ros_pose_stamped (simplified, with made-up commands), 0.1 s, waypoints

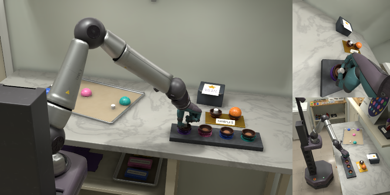R 431 -418 44, 0 0 -100, 84 -55 0, 7, tips 17 30 106, 18 61 108, 7 43 72, -10 41 64, -22 39 58. Base. Camera -783 -416 763, 89 12 -45, 15 -99 4
pose: {position: {x: 0.4309, y: -0.4178, z: 0.0442}, orientation: {x: -0.879, y: -0.477, z: 0.000, w: 0.002}}
gripper: {position: 0.0071}
thumb: {thumb_x: 0.0174, thumb_y: 0.0301, thumb_z: 0.1063}
index: {index_x: 0.0179, index_y: 0.0610, index_z: 0.1081}
middle: {middle_x: 0.0066, middle_y: 0.0434, middle_z: 0.0716}
ring: {ring_x: -0.0095, ring_y: 0.0408, ring_z: 0.0637}
little: {little_x: -0.0215, little_y: 0.0390, little_z: 0.0576}
base: {forward: 0.0000, left: 0.0000, turn_left: 0.000}

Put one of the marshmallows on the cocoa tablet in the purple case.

pose: {position: {x: 0.4309, y: -0.4178, z: 0.0502}, orientation: {x: -0.876, y: -0.483, z: 0.000, w: 0.002}}
gripper: {position: 0.0149}
thumb: {thumb_x: 0.0169, thumb_y: 0.0240, thumb_z: 0.1067}
index: {index_x: 0.0174, index_y: 0.0681, index_z: 0.1075}
middle: {middle_x: 0.0065, middle_y: 0.0434, middle_z: 0.0729}
ring: {ring_x: -0.0095, ring_y: 0.0409, ring_z: 0.0642}
little: {little_x: -0.0214, little_y: 0.0389, little_z: 0.0575}
base: {forward: -0.0005, left: 0.0006, turn_left: 0.001}
